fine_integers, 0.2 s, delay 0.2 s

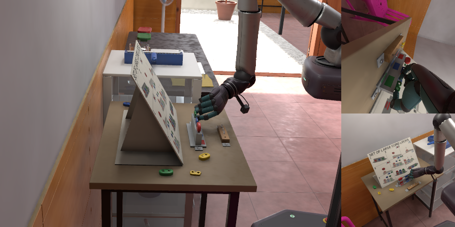R 508 174 829, 89 18 -43, -20 98 -1, 20, tips 17 22 107, 17 70 108, 6 45 64, -10 42 57, -22 41 52. Base. Camera 359 1542 1373, 15 -92 -37, -98 -18 4
50789,17377,82946,-2055,20032,1193,2024,1687,2242,10726,1680,7049,10758,639,4483,6397,-986,4219,5707,-2188,4095,5232,0,0,0

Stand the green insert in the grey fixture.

50391,17314,83161,-2049,20023,1199,2096,1746,2182,10641,1657,7027,10730,638,4482,6368,-990,4227,5673,-2107,4076,5154,-10,0,0
